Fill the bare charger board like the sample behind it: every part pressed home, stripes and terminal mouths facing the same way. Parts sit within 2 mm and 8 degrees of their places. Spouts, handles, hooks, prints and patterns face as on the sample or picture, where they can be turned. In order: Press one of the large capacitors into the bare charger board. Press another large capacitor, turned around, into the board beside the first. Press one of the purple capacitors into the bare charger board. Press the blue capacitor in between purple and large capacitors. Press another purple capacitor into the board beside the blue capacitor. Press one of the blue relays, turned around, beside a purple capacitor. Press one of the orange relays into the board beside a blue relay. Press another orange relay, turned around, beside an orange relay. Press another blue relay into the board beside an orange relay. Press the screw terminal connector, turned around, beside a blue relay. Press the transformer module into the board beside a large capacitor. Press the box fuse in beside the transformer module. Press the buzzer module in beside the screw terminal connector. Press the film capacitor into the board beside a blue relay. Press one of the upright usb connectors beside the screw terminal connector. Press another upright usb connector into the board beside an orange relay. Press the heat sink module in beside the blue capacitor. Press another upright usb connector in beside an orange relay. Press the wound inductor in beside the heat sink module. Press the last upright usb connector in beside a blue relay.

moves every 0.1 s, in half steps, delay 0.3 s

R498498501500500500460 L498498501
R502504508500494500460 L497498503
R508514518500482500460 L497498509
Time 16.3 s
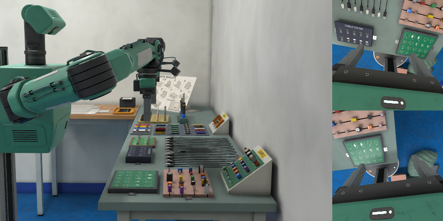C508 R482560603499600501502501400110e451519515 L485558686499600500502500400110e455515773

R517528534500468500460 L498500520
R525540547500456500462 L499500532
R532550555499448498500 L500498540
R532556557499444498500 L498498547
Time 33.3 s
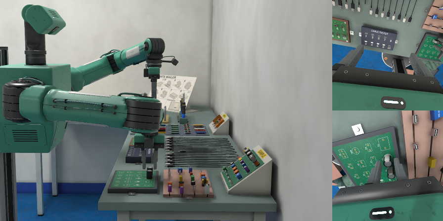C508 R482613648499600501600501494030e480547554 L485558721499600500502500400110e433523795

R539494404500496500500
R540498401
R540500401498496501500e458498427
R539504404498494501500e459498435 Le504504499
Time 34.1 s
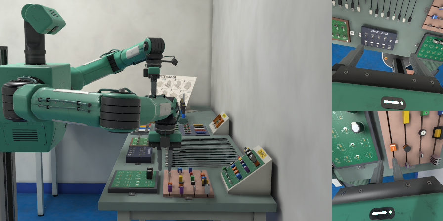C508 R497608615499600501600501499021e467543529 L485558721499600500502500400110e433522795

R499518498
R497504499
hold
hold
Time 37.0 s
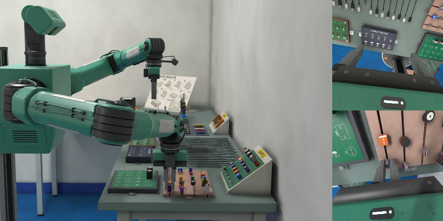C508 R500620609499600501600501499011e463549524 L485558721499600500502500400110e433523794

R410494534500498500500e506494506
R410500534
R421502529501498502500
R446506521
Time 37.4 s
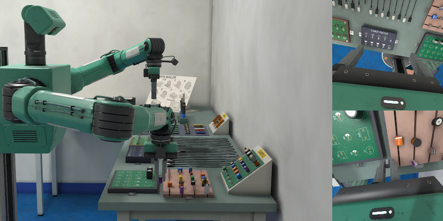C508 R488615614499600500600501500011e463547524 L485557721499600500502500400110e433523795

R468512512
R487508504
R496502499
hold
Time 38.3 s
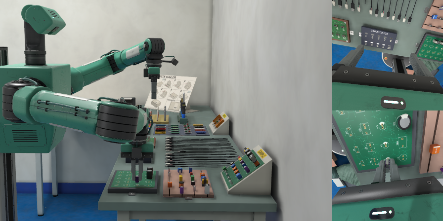C508 R472617619498600501600502502011e465550527 L485558721499600500502500400110e433523794

R497514499
R499518503
R498526501
R497530499
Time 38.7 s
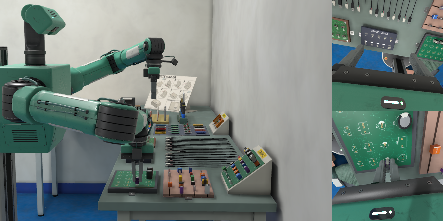C508 R473619619499600501600501502011e465550526 L485558721499600500502500400110e433523794

R497524499
hold
hold
R497512499
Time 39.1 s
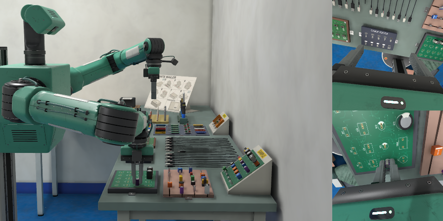C508 R473620619500600500600500502011e465551527 L485557721499600500502500400110e433523794

R497500499500500500510
R497498499
hold
hold
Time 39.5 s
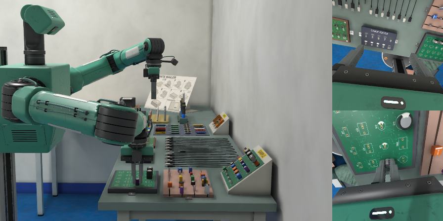C508 R473620619500600500600500502011e465551527 L485558721499600500502500400110e433523794

hold
R500498500
hold
hold
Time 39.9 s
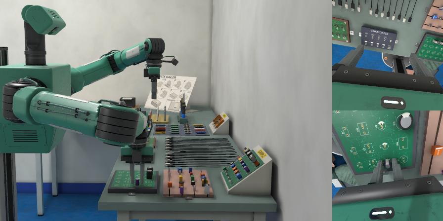C508 R472620619500600500600500502021e465551527 L485557721499600500502500400110e433523794

hold
R497484499
R498468501e502476499
R504458505
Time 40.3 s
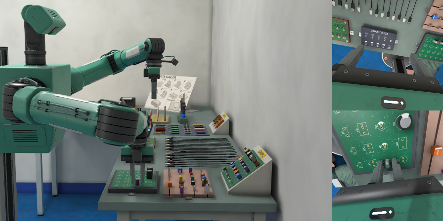C508 R473620619500600500600500502021e465551527 L485558721499600500502500400110e433523794

R513456515
R538470534
R563486554500498500500
R572496563
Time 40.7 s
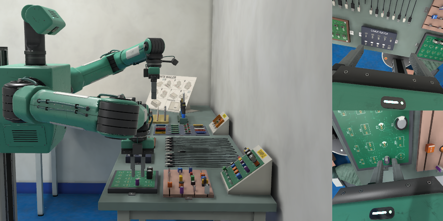C508 R474612621500600500600500502021e466546528 L485558721499600500502500400110e433523794

R573498567
R573498567
R573498565e534496575
R575498565
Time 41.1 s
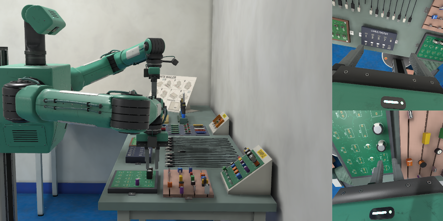C508 R487610632499600500600501503021e472546538 L485558721499600500502500400110e433523794

R575498567
R575498567499498498500
R574500563
R565512555
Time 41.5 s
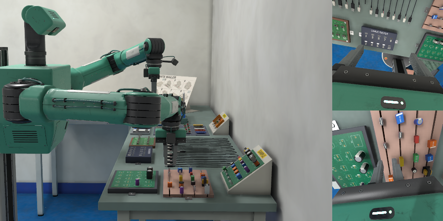C508 R505610649499600500600501503021e481546559 L485558721499600500502500400110e433523794

R554522546
R532528528e504514545
R511526509 Le504500499
R502516499
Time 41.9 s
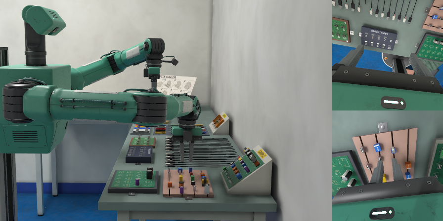C508 R519613662498600500600502504021e484548576 L485558721499600500502500400110e433523794

hold
hold
hold
hold
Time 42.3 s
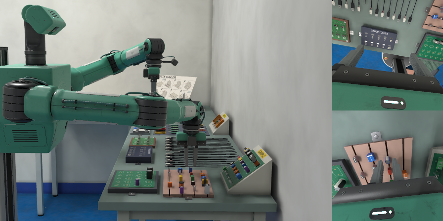C508 R521617664499600500600501504021e484551578 L485558721499600500502500400110e433523794

hold
hold
hold
R497498497
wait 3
R499510498501504502500
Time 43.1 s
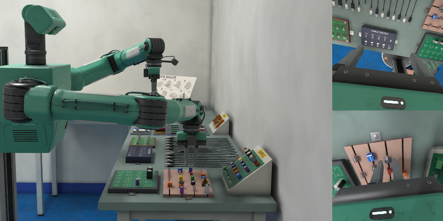C508 R521617664499600500600501504021e484551578 L485558721499600500502500400110e433523794

R499522498501506502500e500508508
R497524499
R497518499
R497510499
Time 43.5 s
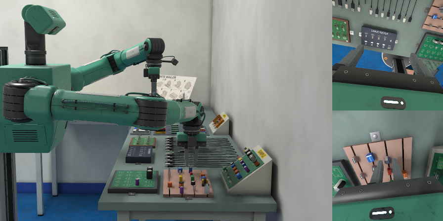C508 R521619664498600500600502501021e484552578 L485558721499600500502500400110e433523794

hold
hold
R497498499500500500479
hold
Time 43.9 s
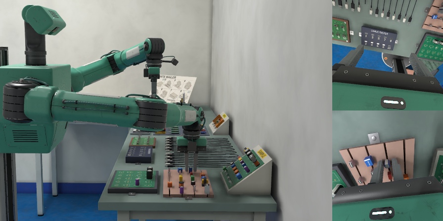C508 R521622664498600500600502501021e484553578 L485558721499600500502500400110e433523794

hold
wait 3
R497484497
R497468497
R489448493
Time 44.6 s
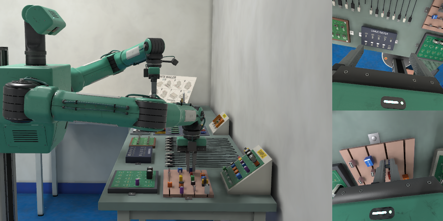C508 R521622664498600500600502501011e484553579 L485558721499600500502500400110e433523794

R479436486500502500500
R459440471
R438454457e492474440
R423476447e487482431
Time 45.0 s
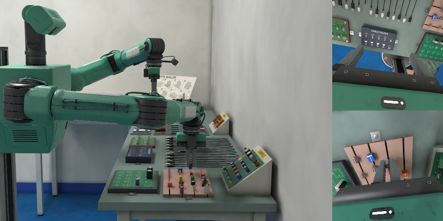C508 R520616663498600500600502501011e484550577 L485558721499600500502500400110e433523794

R418492444e484496430
R415500443e480500431
R414502441501502502500e478502429
R414500441e476502436
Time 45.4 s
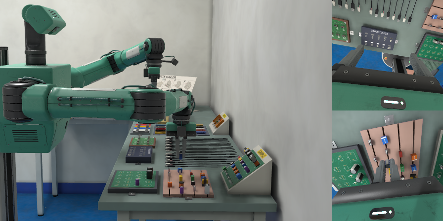C508 R507606653499600500600501500011e482544561 L485557721499600500502500400110e433523795

R415500443e475500441
R415506443e474504443
R420512445e474510443
R438532457e479516458
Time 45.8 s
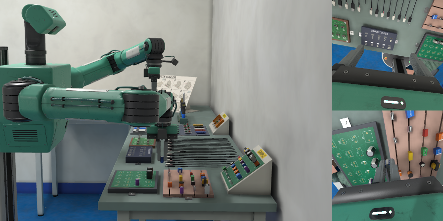C508 R491606642499600501600501499011e478543549 L485558721499600500502500400110e433523795

R457548469e486526475 Le504506499
R476544484
R490532495
R496518499
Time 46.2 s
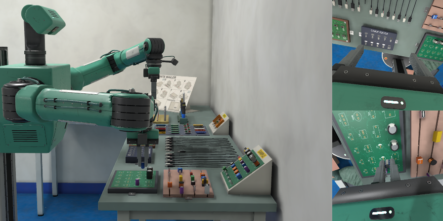C508 R474611630499600500600501499011e472547536 L485558721499600500502500400110e433524794

hold
hold
hold
hold
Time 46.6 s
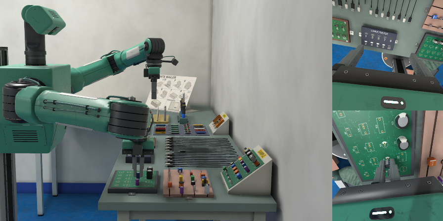C508 R473617629498600500600502499011e471549536 L485558721499600500502500400110e433524794

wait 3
R498502501500502500500
R498506501
R499508496
R499508496499500498500
R499512498
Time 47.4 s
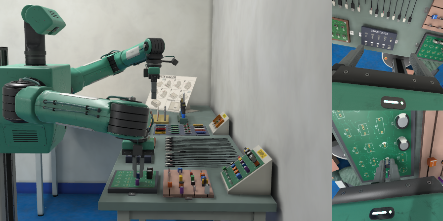C508 R473618629498600500600502498011e472550536 L485558721499600500502500400110e433524794

R499516503
R498524501
R499532498
R499530498
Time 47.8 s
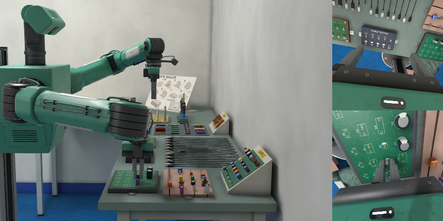C508 R473619629499600500600501498011e472550536 L485557721499600500502500400110e433524794

hold
hold
R499510498
R498500501500500500510
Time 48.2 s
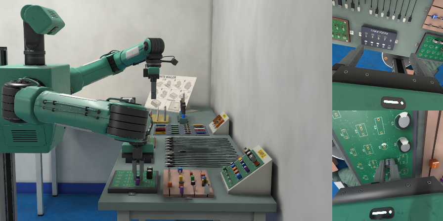C508 R473620629499600500600501498011e472551536 L485558721499600500502500400110e433524794

R498498501
R497496499
hold
hold
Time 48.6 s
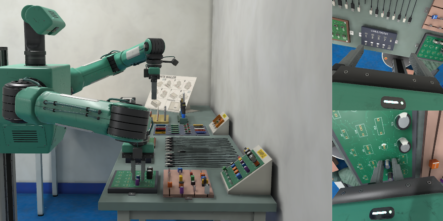C508 R473620629499600500600501498021e472551537 L485558721499600500502500400110e433524794

hold
hold
R500484500
R499468498
R505456494
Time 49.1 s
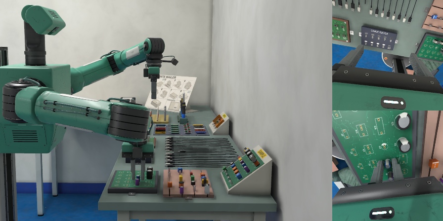C508 R473620629499600500600501498021e472551537 L485558721499600500502500400110e433524794

R517456486
R544468467
R569486451e478484465
R583496443
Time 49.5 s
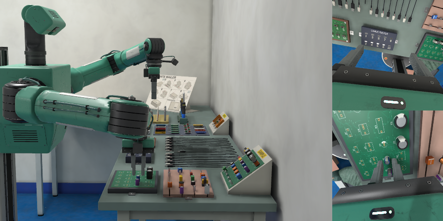C508 R473614629499600500600501498021e471548536 L485558721499600500502500400110e433524794

R584498440
R584500440
R585502442
R576512447500498500500
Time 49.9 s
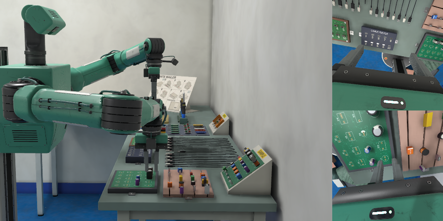C508 R489610618499600500600501498021e466545527 L485558721499600500502500400110e433524794

R562522456e496504495
R538528473e500508500
R515524489
R501516497
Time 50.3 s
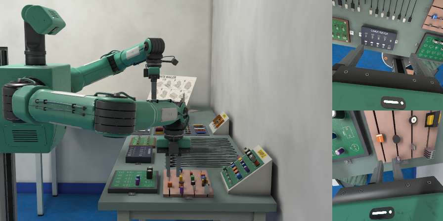C508 R507612607498600500600502499021e464546524 L485558721499600500502500400110e433524795

hold
hold
hold
R498510501500496500500
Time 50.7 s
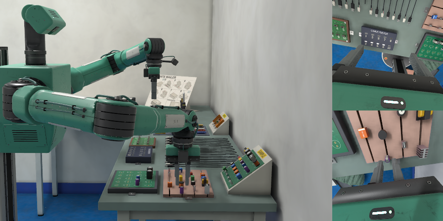C508 R511617604499600500600501499021e464548524 L485558721499600500502500400110e433523795

R499522503500492500500
R498524501
R500518500
hold
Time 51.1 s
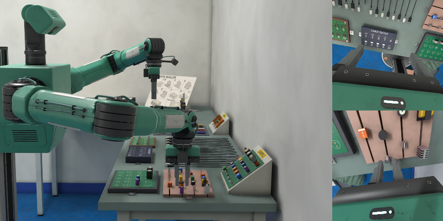C508 R511619605499600500600501501021e464549525 L485558721499600500502500400110e433523795

hold
R497498499500500500479
hold
hold
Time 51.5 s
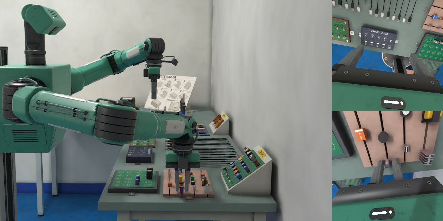C508 R511622605499600500600501503021e464550525 L485558721499600500502500400110e433523795

hold
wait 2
R498484501
R496468501
R492444507
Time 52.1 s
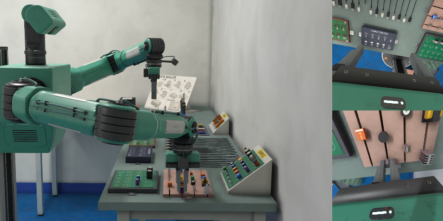C508 R511622605499600500600501503011e464550525 L485558721499600500502500400110e433523795

R480428517e505466503
R461432535500502500500e507464508
R443450551
R430474564500502500500
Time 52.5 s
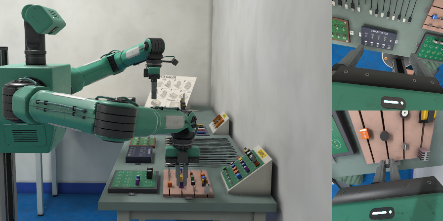C508 R510615605499600500600501503011e464547525 L485558720499600500502500400110e433523795

R425492568
R421500569500502500500
R422500571
R423506570501502502500e532500555
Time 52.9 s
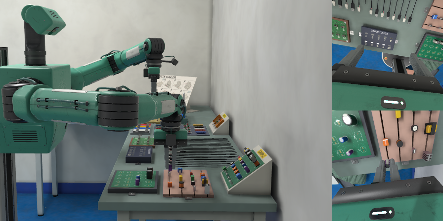C508 R497604617499600500600501501011e468542530 L485558721499600500502500400110e433524794

R425516568501502502500 Le503496497
R440536550e525522547 Le502492499
R462550533502502499500
R479552515
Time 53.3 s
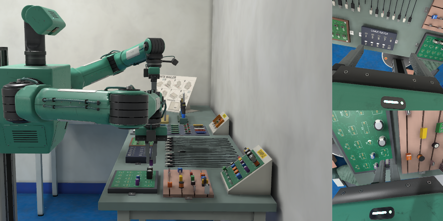C508 R480606632499600499600501500011e474542541 L485558721499600500502500400110e433524794

R492536502
R497518499
hold
R497498499
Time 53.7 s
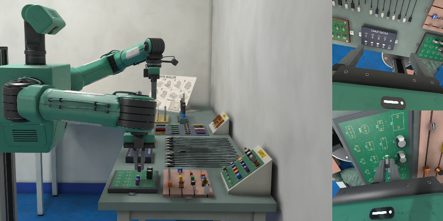C508 R473616639499600500600501499011e476549546 L485558721499600500502500400110e433523795

hold
hold
R497502497500498500500
R497506497
R497508497
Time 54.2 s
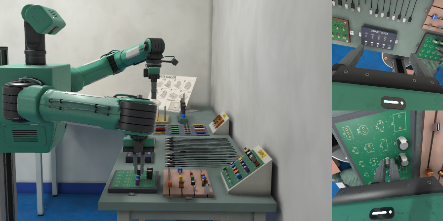C508 R473617639499600500600501499011e476549546 L485558721499600500502500400110e433523795

R499508496
R497510499
R498514501
R498520501
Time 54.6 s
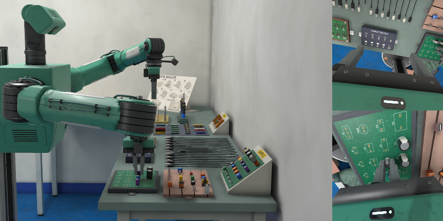C508 R472618639499600500600501500011e476550546 L485558721499600500502500400110e433523795

R497524499
R497524499
hold
hold
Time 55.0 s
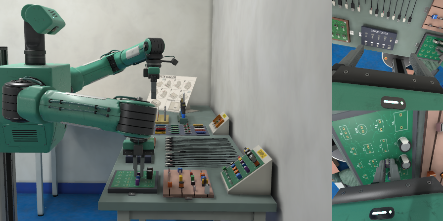C508 R472620639499600500600501499011e476551546 L485557721499600500502500400110e433523794

hold
R497512499
R497500499500500500510
R497498499
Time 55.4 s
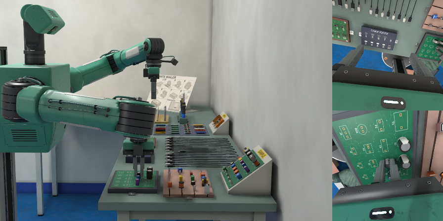C508 R472620639499600500600501500011e476551546 L485558721499600500502500400110e433523794

hold
R497496499
hold
hold
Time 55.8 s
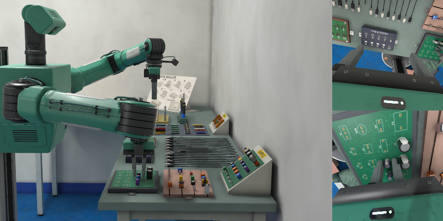C508 R473620639499600500600501500021e476551546 L485558721499600500502500400110e433523794

hold
R497484499
R499468498
R506456498500508500500
R515452500500520500504e501468497
